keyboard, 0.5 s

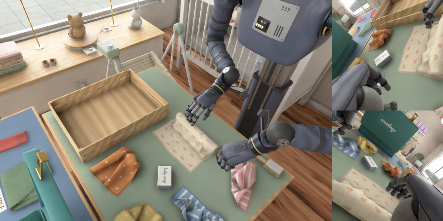R 161 720 636, -27 94 -21, -73 -34 -59, 66, tips 15 8 124, 21 90 125, 4 88 125, -12 88 122, -27 86 109. L 233 697 419, 0 100 0, 100 0 -5, 13, tips 15 -27 124, 15 -67 125, 6 -43 74, -10 -40 66, -21 -39 59. Base. Camera 1604, 2 72 69, 100 -3 0

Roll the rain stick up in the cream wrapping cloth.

R> d4 f17 s10 k3 e2 j3 x16 thumb 1 7 0 index 0 -5 0 little 0 -1 0 L> x1
